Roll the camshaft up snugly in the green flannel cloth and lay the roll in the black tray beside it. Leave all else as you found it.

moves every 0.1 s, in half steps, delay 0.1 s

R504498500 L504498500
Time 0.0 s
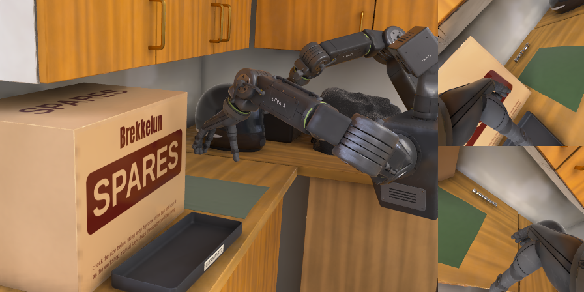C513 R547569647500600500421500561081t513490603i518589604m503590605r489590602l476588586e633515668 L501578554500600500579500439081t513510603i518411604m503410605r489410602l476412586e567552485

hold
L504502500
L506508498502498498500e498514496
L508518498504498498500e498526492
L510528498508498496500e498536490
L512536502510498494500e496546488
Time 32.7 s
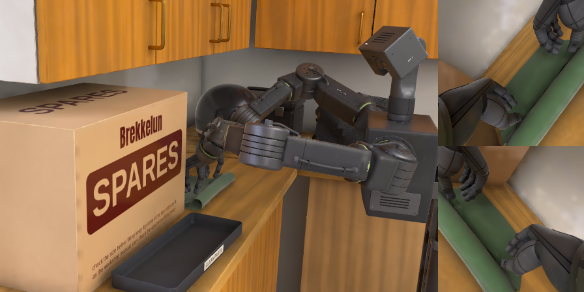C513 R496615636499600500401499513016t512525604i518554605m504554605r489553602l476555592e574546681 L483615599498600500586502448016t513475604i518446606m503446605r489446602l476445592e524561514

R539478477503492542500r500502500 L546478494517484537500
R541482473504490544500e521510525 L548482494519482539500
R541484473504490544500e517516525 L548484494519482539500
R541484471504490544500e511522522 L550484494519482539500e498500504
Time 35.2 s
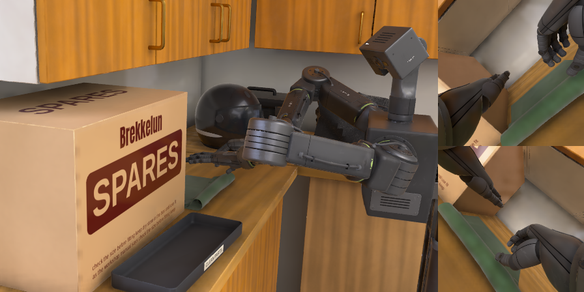C513 R507608628453588502412453503026t536534602i519574606m503569609r489564604l476560591e581550689 L496608598455588515583547471022t546413562i522380581m504376591r486379582l466397572e525559512

Rt496540468i502524483m501537479l492534483
Rt488524482r499517488l496523484
Rt491510492i501504495m500507492r500508492l499510491 Lm500501500
Rt495503499l500504495 Lm500497496
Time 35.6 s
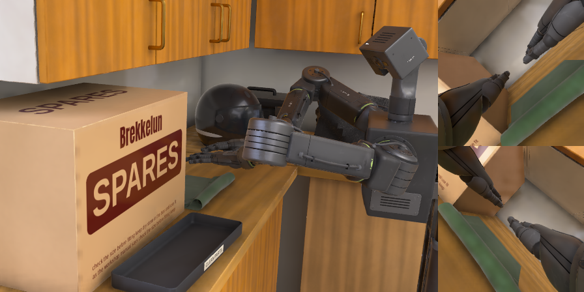C513 R507608628453588502412453503025t552585563i522618584m504626589r485617587l466599576e581550689 L496608598455588515583547471023t546413562i522380581m504374589r486379582l466397571e525559512

R500520500 L500518500m500497496e498498508
R498554500500498500500 L498554500500500498500e493506518
R496588502 L496586502e487528524
R494608502500498498500t501500500 L494606502500500496500m500497496e483548525
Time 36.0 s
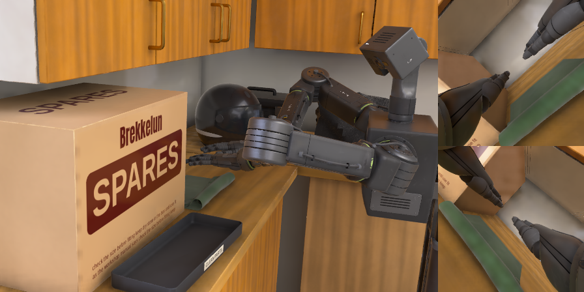C513 R507611628453588502412453502024t547587562i523620581m503628586r485621582l466603572e579552689 L496611598456588515583547471023t546413562i522380581m504374589r486379582l466397571e525559513

R494604502 L496602502e485556523
R498586500 L500584500
R488556504 L488556504
R464528513t499500500 L464526513m500501500
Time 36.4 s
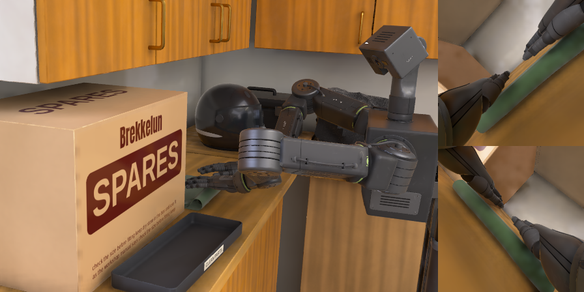C513 R505627628454589501411454502025t548587562i523620581m503628586r485621582l466603571e574562688 L495627598457589515584545471023t546413562i522380581m504374589r486379582l466397571e522567516

R443510522t498500501e490508492 L441510522t499500501m500497496
R425508529e488502488 L423508527t500501502
R417506533e483500483 L417508529t500501503
R415506533500500500500t498499503e481506481 L417506529498500500500t500501503m500497496
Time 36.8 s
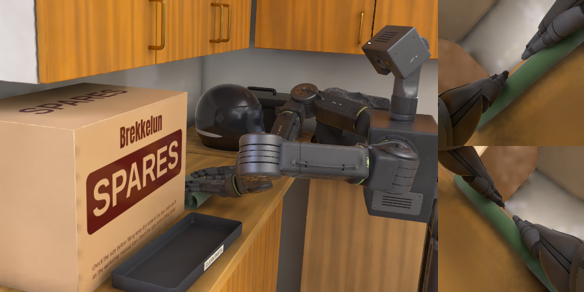C513 R498630631454589501411454502023t548588560i523620581m503629585r485621582l466603571e573565687 L488630601457589516584546471022t546412561i522380581m504374590r486379582l466397571e522569519

R417508531t500498503e481510483 L417508529498500502500t501501502m500501500
R415510533500500502500t499499503e479516481 L413510529500500504500m500498497
R415512531502502504500e475520477 L413512529500500506500t502501501m500497496
R413512531502502506500t500499502e475520475 L413512527
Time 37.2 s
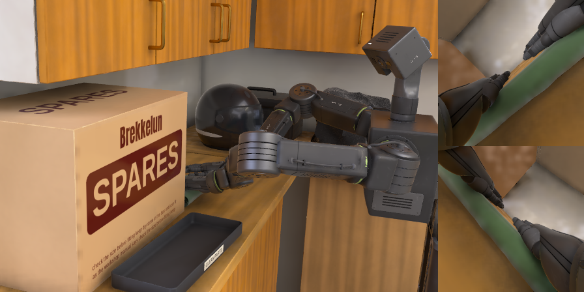C513 R486629635454589500411454502024t546587563i523620581m503629585r485621582l466603571e570565684 L475629606457589516584546471023t547413563i522380581m504376591r486379582l466397571e521570523

R415512531t500499501 L415512527500500506500
R417512531502500508500t501499500 L417510527502500508500t501500500
R431508526t501500499 L429508523t499499499
R451502518 L449502516t498499499
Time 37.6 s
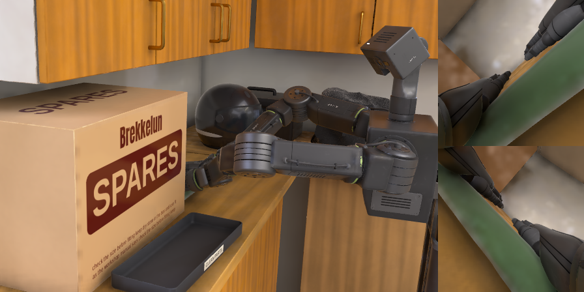C513 R471630641453588501412453502025t545586564i523620581m503628586r485621582l466603571e566567680 L461630611456589515584546471024t548414564i522380581m504374589r486379582l466397571e520572530

R472488511500500506500t501501499 L472484509
R490460504e502480498 L490458504
R522444493t500501499e516458511 L522444495500500502500
R565446482500500500500e533460533 L565448484500500498500
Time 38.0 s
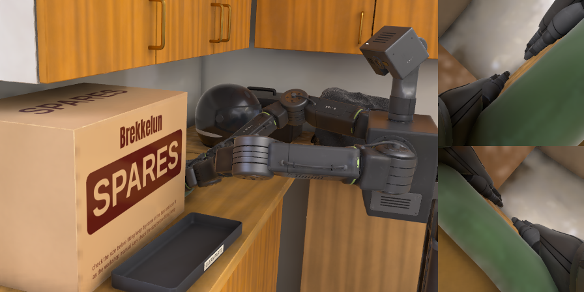C513 R465628643452587501413452502025t547587563i523620581m503629585r485621582l466603571e565566678 L454628613454587516582549471023t546413563i522380581m504374589r486379582l466397571e520572532

R603464472500500496500t501500500e544474546 L603464472498500496500
R621482468500500494500e548484550 L621480468498502494500
R603492472500500494500 L605492472498502494500
R567496482t499500500 L567496482
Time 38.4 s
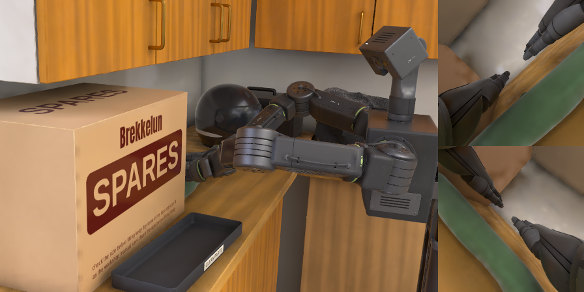C513 R478622640452588501412452502025t548587563i523620581m503629585r485621582l466603571e571562684 L467622610455588516583547471023t546413563i522380581m504374589r486379582l466397571e521567526

R532498491500500496500t499501500 L532500491
hold
Rt500500499 Lm500501500
Rt499500500 Lm500497496
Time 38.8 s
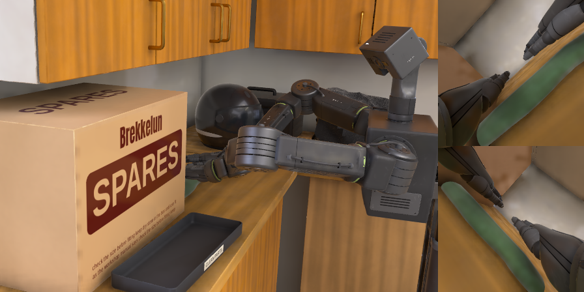C513 R486622637454589501411454502025t547587563i523620581m503629585r485621582l466603571e574561687 L475622607457589515584546470023t546413563i522380581m504374589r486379582l466397571e522566523

hold
hold
R508522498 L510522498500498500500m500497496e498506506
R514542496 L514542496
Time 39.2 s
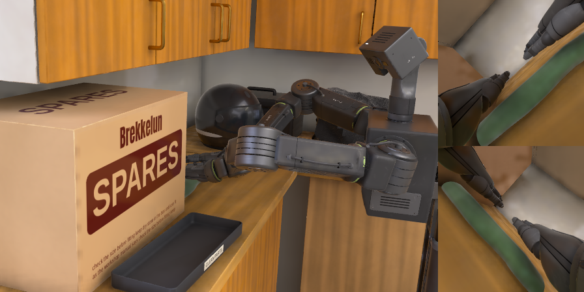C513 R486622637454589501411454502025t546587563i523620581m503629585r485621582l466603571e574561687 L475622607457589515584546470024t546413563i522380581m504374589r486379582l466397571e522566523

R514554496 L514552496m500501500
R506546498 L504546498m500497497
R478528509 L478528509
R449512518e479510481 L451514518
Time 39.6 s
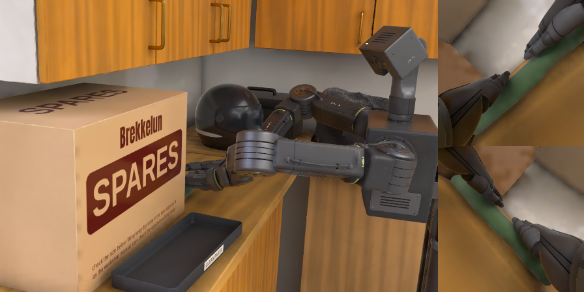C513 R487629637454589501411454502025t546587563i523620581m503629585r485621582l466603571e573566687 L477629607457589515584546471023t546413563i522380581m504375590r486379582l466397571e521569524

R425506527500500498500t501499501e473502471 L427506527t499500501m500500499
R413506531t501499502e469502465 L413508531m500500499
R411506533500500500500t501498503e469510465 L411506531t499501502m500500499
R413506533t501498504 L411506531t502502503m500501500
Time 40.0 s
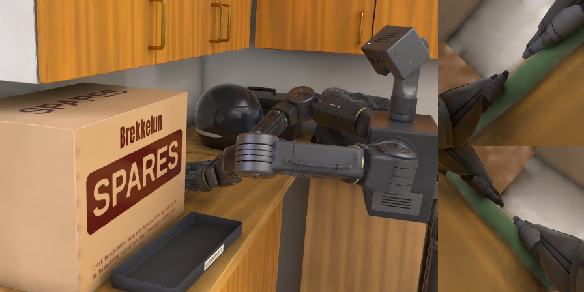C513 R478629640454589500411454502023t546589560i523620581m503629585r485621582l466603571e569567684 L467629611457589516584546471022t545411561i522380581m504374589r486379582l466397571e520571528

R413508533502500504500 L411510531500500504500m500497496e500520562
R411512533502500504500t500499503 L409512531
R411512535t499499502 L409510529500500506500
R411512535502500506500 L411508529500500506500t501501501
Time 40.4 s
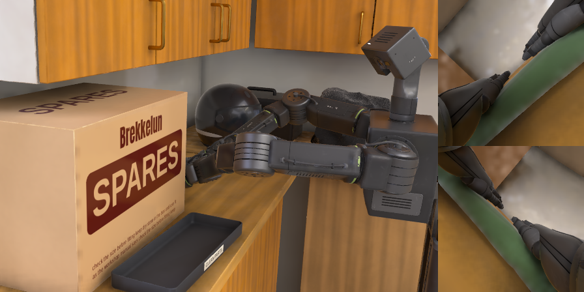C513 R464629645454589500411454502025t547587563i523620581m503629585r485621582l466603571e564569678 L453629616457589516584546471023t547413563i522380581m504375590r486379582l466397571e520573537

R411512535t500500501 L411510531
R415512531t499500500 L415510529502500508500t500500501
R435508524t500500499 L435506524t499500500
R456494514t499501499 L459496515t499499499
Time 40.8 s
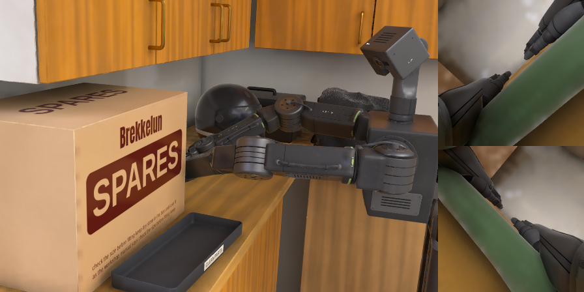C513 R448631651453588501412453502026t547586564i523620581m503629585r485621582l466603571e556575665 L437631621456588516583547471025t548414564i522380581m504374589r486379582l466397571e523581553

R480486503t496502499 L482492507t498498499
R492476500t497502499 L492482502t496498499
R500454498500502500500t501500499e502476500 L502458500500500500500t498499499
R508432494498500496500e502446498 L508432498498500496500t498499500m500501500e496452492
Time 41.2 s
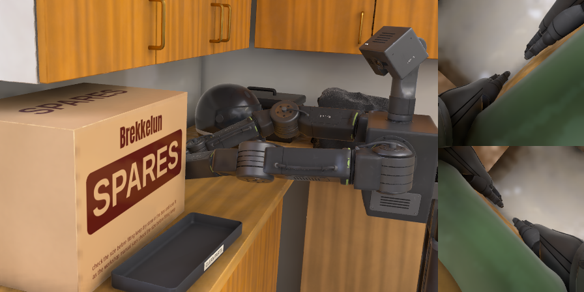C513 R444630652452588501412452502024t544588563i523620581m503629585r485621582l466603571e555576661 L433630622455588516583548471023t546413563i522380581m504374589r486379582l466397571e524583556

R520430489492500488500e504428492 L520430495496500488500t501500500m500497496
R530442487485500483500e501422482 L530442493493498482500t501500500
R534458487481502477500e508440492 L538458493491500476500
R541462485477502473500e513464520 L544464490489500470500t501500500m500497496
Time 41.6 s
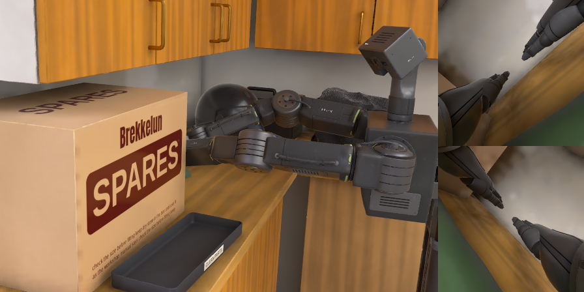C513 R446619651458591496409458504025t547587562i523620581m503629585r485621582l466603571e556563661 L436619622460591514586542470023t546412563i522380581m504374589r486379582l466397571e523572553

R549462476473500467500e524492547 L554462490489500464500
R559458472469498461500 L560458490487500462500t501500500m500501500
R561454470467498459500 L566454490487500460500t499500500m500497497
R561452470467498459500 L566454492485502459500
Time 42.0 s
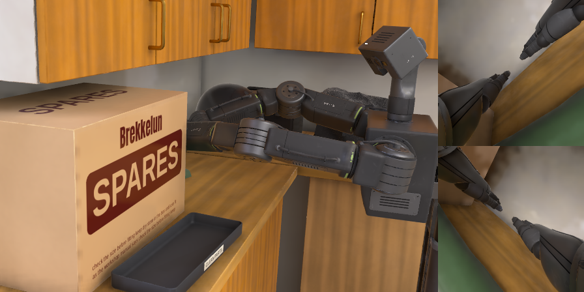C513 R453614648475595483403476510025t547587562i523620581m503629585r485621582l466603571e560560668 L444613621478597508592524468023t547413563i522380581m504375591r486379582l466397571e523565551

R559454470467498459500 L566456490485502459500
R545466476473498469500 L550468492489502466500t501500500m500500499
R529480485483498481500 L532480495m500500499
Lm500500499
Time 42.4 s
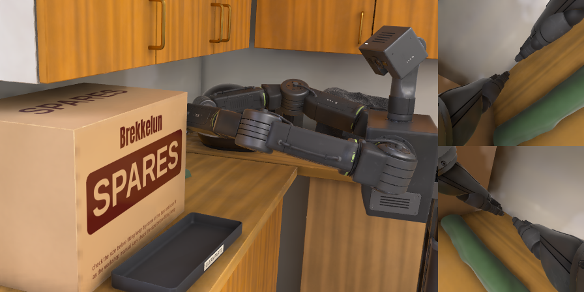C513 R462607643493595469401496512025t547587562i523620581m503629585r485621582l466603571e562559671 L453608619496600501594504467024t546413563i522380581m504372587r486379582l466397571e524562551

R506496496 Lm500501500
Lm500497496
hold
hold
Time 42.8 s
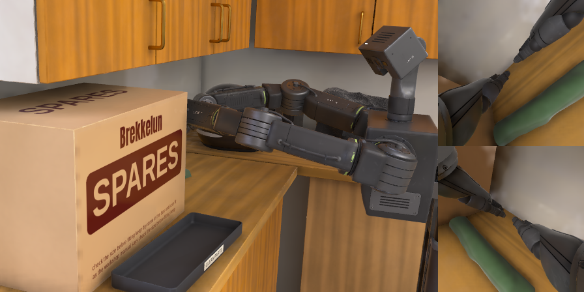C513 R463606642496594466401500511025t547587562i523620581m503629585r485621582l466603571e562559671 L455607619501600500594499467023t547413563i522380581m504375591r486379582l466397571e524562551

hold
hold
L504500496
hold
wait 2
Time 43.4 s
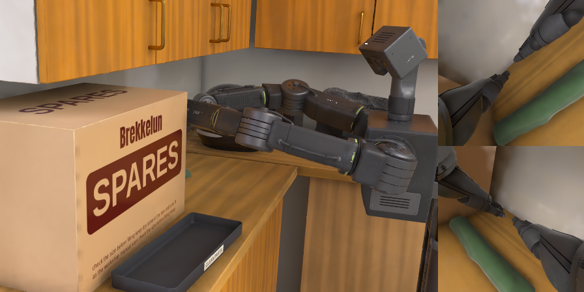C513 R463606642496594466401500511025t547587562i523620581m503629585r485621582l466603571e562559671 L455607619501600500594500467023t547413563i522380581m504374589r486379582l466397571e524561551

L502498498m500497496
Lt506504502i500502504m500498498r500500501
Lt518522513i499508509m501504503r500511510l500504504
Lt515547529i498520517m501516511r502555518l504529516
Lt491568537i498526518m501529515r505582493l512560505
Lt453576528m501527511r506569464l514563479
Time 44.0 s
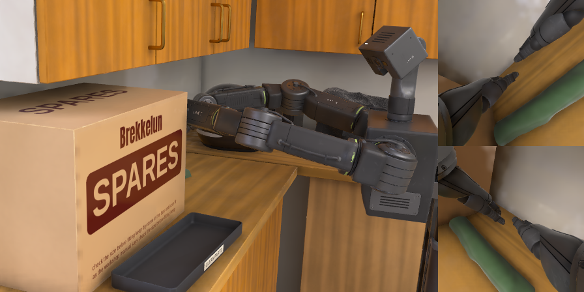C513 R463606643496594466401500511025t547587562i523620581m503629585r485621582l466603571e562559671 L455607619501600500594499467036t563432575i521389591m504380594r486397596l467405579e524562551

Lt451555514m501518506r503533458l507539466
Lt469528502i500505503m500510502
Lt488511498i500503502l503500489
Lt495505498r500500497l502500495
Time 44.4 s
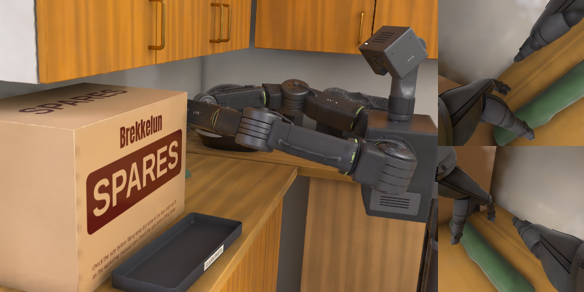C513 R463606643496594466401500511025t547587562i523620581m503629585r485621582l466603571e562559671 L455607619501600500594499467081t517506605i520408603m505408606r491466558l481467555e524562551

hold
Rt506496502i499498503m500499501
Rt518478514i499489512m501492508r500486512l500496504
Rt515453529i498482517m501482514r502448519l503476515
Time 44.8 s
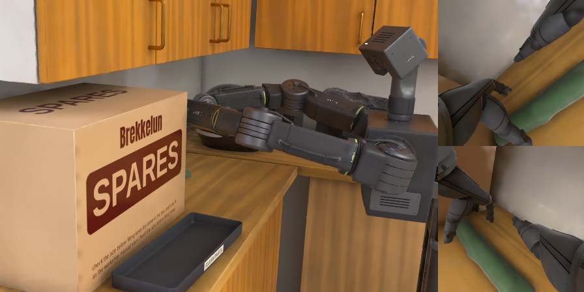C513 R463606643496594466401500511025t548586563i523620582m503628586r485621582l466603571e562559671 L455607619501600500594499467081t513510603i520411604m505410606r491467555l482467550e524562551

Rt491432538i498476517m502470516r505419494l511443508
Rt453424529m501473511r506431465l515437480
Rt452445513i499491505m501481506r502466459l510457465
Rt470471501i500493503m500490502l507487471
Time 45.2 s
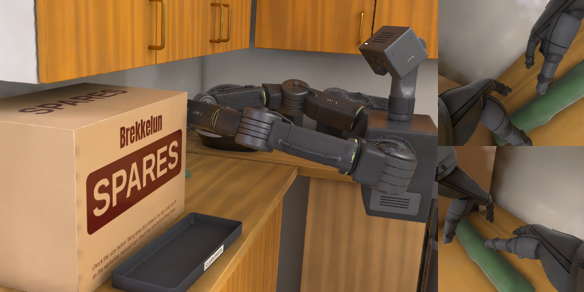C513 R463606642496594466401500511065t547520603i520596601m505599603r491541582l475546580e562559671 L455607619501600500594499467081t513511603i520411604m505410606r491467555l482467550e524562551

Rt491488497r501499493
Rt494496498m500498500r500500495l501501496
Rl501500499
Rt497499500
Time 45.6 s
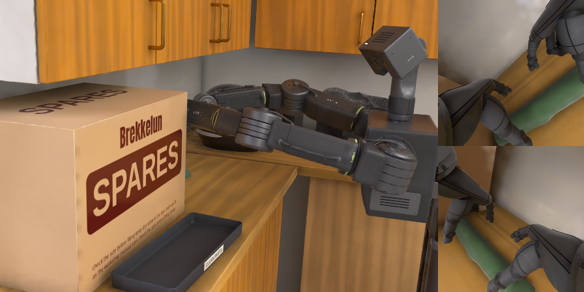C513 R463606643496594466401500511081t516490603i520589604m505590605r492534558l482533551e562559671 L455607619501600500594499467081t513511603i520411604m505410606r491467555l482467550e524562551

Rt501500500
hold
Rt499500500
hold
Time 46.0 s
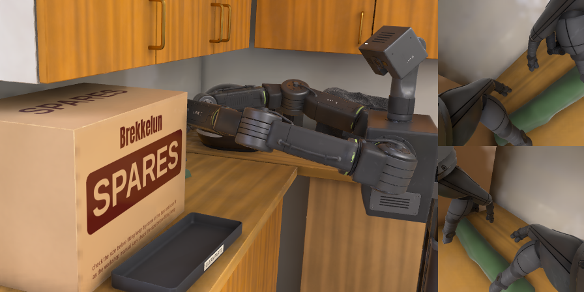C513 R463606643496594466401500511081t514489603i520589604m505590605r491534555l482533550e562559671 L455607619501600500594499467081t513511603i520411604m505410606r491467555l482467550e524562551

Rt499500500
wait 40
R506526496500508500500t500504501i500495501m500497500 L500524498500508502500t500493502i500502501m500502500
R508550494500516500500t500509501i500491501m500492500 L496548496500516502500t500489502i500508501m500508500
R508564494t500512501i500491501m500488500 L496564496t500491501i500512501m500512500
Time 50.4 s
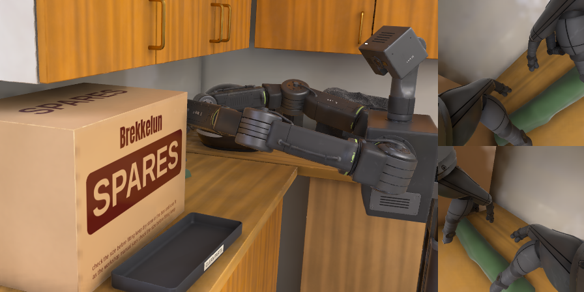C513 R463607642496594466401500512081t513490603i520588604m505589605r491534555l482533550e562559671 L455607619500600500594500466081t513509603i520411605m505411606r491467555l482467550e524562551

R504560496i500493500m500495500e494514492 L496560496t500495500i500504500m500510500
R504554498i500496500m500495500e492520492 L500554498t500497500i500503500m500504500e498526506
R504548498t500510499i499493500m500493500l500500499e492518490 L502548498t500496501
R504532498t500496499i500497500m500497500e494522496 L504532500t500486500i500508500m500505499r500499498l500500498
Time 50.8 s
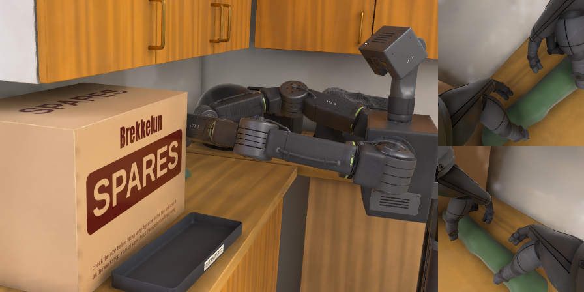C513 R463617642494594466402500518063t513503606i520578605m505579605r491534555l482533550e561561671 L454618619500600500592500460066t513500604i520420606m505422606r491467555l482467550e523567550

R504518498t500511500i499492501m500492500r500500498l500501498 Lt500501500i500499500m501500500r500499500l500499500
Rt500496499i500503500m500502500r501500500l500500501 Lt500491499i500503500m500505499r500500499l500500499
Rt500497499r500500501l500500501 L504500498t500506499i500498499m500499500r500500501l500500501
hold
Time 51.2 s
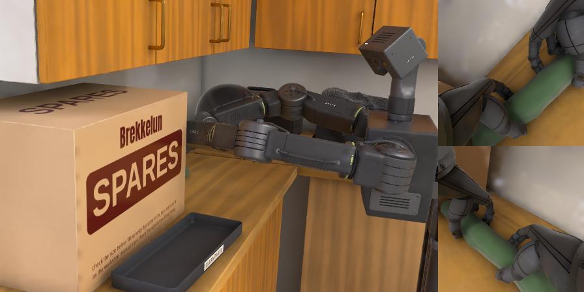C513 R464621642494594466402500518051t513509605i519572606m505572605r492534554l482533549e561563671 L454622619500600500592500460057t513494605i520424606m505424605r491466555l482467550e523569550

Li500498500r500500501
Lt500503500
Rt500504500i500496500m500497500 Lt500496500i500505500m500503500
Rt500509500i500491500m500491500 Lt500489500i500511500m500509500
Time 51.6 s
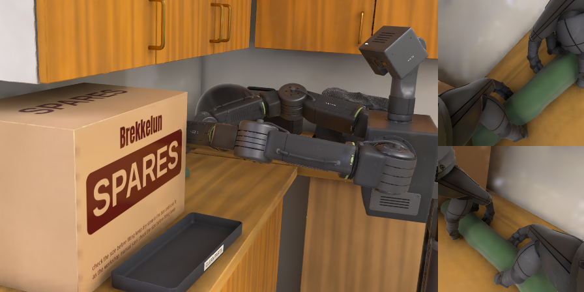C513 R464621642494594466402500518061t513502604i520577605m505577605r491534555l482533550e561563671 L454622619500600500592500460062t513498604i520423605m505424605r492466555l482467550e523569550

Rt500513500i500487500m500488500 Lt500487500i500512500m500512500
Rt500512500i500487500m500488500 Lt500488500i500512500m500512500
Rt500511500i500488500m500488500 Lt500490500i500512500m500512500
Rt500504500i500498500m500498500 Lt500491500i500505500m500505500
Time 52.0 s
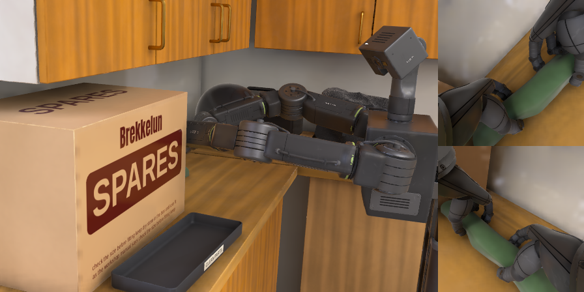C513 R464621642494594466402500518039t513511605i520563605m505563605r491534555l482533550e561563671 L454622619500600500592500460035t513484604i520437605m505437605r492466555l482467550e523569550

R502500500500502502500t501519496i499492498m500493497r500500498l501500498 Lt500497500i500506500m500505500
Rt503533490i498485496m500487495 Lt501495499i499505499m500504499
Rt503537487i498483495m499485494r500500498 Lt502481495i498512497m500511496r500500498l501500498
Ri498483495r500500498l501500498 Lt503468489i498518495m499516494
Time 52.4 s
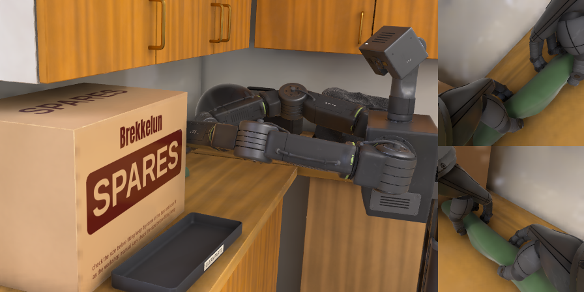C513 R464622642494594466402500518032t513514605i519560605m505557604r491535553l482533548e561563671 L454622619500600500592500460030t513484605i520441606m505440606r492466555l482467550e523569550

R504492498500500500500t503536487i499482495m499488496r500501498 L504494498t504465487i498519494m499517493r500500497
R504466498t503536487m500487496r500501498l500500498 L504466496m499517493l501500498
R508436498i499481495m500487495r500501498l500500498 L506438496t504468487i497518494r500500498
R524418491t503536486i498480494m500486494 L524418489t504467487i497518494m500517493r500500498l500500498
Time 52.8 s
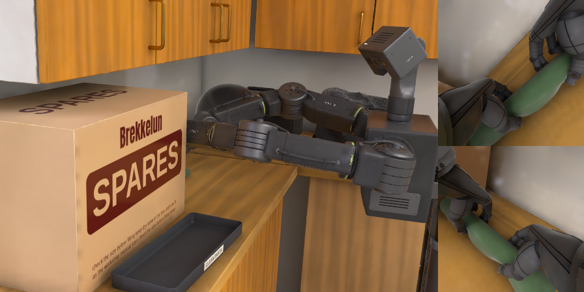C513 R463620642494594467402500519029t514516604i520560605m504556604r491536550l482533546e561562671 L454620619500600500592500460025t512480604i520443605m505442605r492466552l483467547e523568550

R549416482m500486494r500500498l500501498 L549416482i498519494r500500498l500500498
R583436471 L583436469r500500498e499440428
R609460460t502536486i498480494e560440548 L609460460t504469488m498517493r500500498l500500498e505438412
R624480454r500499499l500501499e564456554 L624480454t503471489i497517494m498516494r500499498e509444410
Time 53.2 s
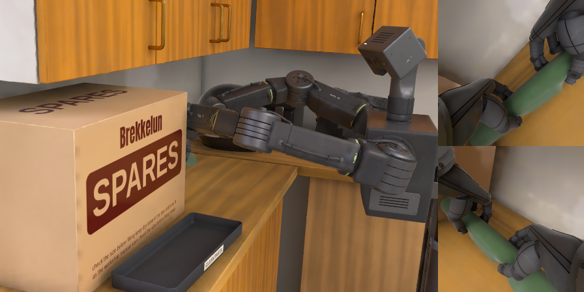C513 R471608639493594467402499519028t514517604i520560605m504555604r491537548l482534544e566553674 L461609616499600500592501460024t512480604i522443606m507442605r492466550l482467545e523560543

R632488451e564476560 L632490451t503474491i496516495m498515495l500499498e513454413
R632490451m500486494 L632492451t503476493i497515496m499513496r500499498e515460421
R632492449 L632492449t503477493i497514496e518466429
R628492441 L626492441t502481495i498512497m499511496r500499499l500499499e519472427
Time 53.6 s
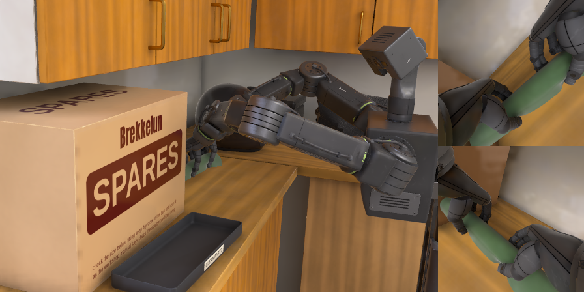C513 R494607631493594467402499519028t514517604i520560605m504555604r492537547l482535543e579544684 L484607608498600500592502460025t512480604i521443606m506443606r492465548l482466543e526550525

R618494428 L618494428t502484497i498511498m499509497e521478423
R593494409 L591496407t502485497e525490409
R562496388 L562496388t502483496i499511497m500510497e532500391
R526496375i498480494 L526498373t502483496m500509497e540512379
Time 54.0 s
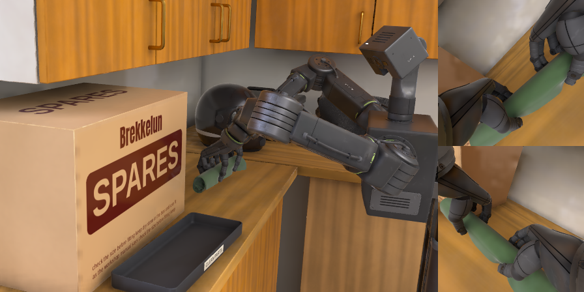C513 R509606620493594467402499519028t514517604i520560605m504555604r492536547l482535543e583540685 L499606597498600500592502460025t512482605i520444606m505443606r492464547l482465542e528547515

R497496366t502536486 L499498366t502484497i499509497m500508497e546524376
R481498365 L483500365e552534378
R473498365498498500500 L475498365t502484496e558542384
R473498367i498480494 L473498365t502483496i498510497e564546390
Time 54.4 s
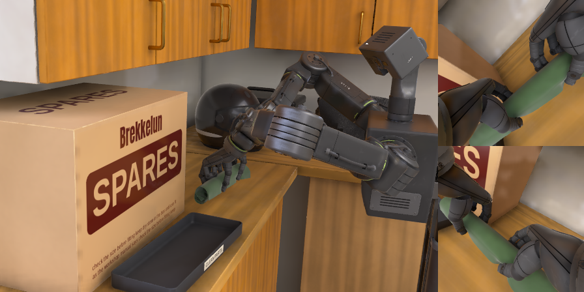C513 R509606599494594467402500519028t514517604i520560605m504555604r492536547l482535543e573537672 L499606576499600500592501460025t512482605i521444606m506444606r492464547l482465542e536550495

R471496367 L473498367e568550400
R471498367m501486494 L471498367t502481495i498511497m499509496e571552409
R471498369 L471498367498498500500t502480495m499510496
R471496369498498502500e448554398 L471498369i498512497
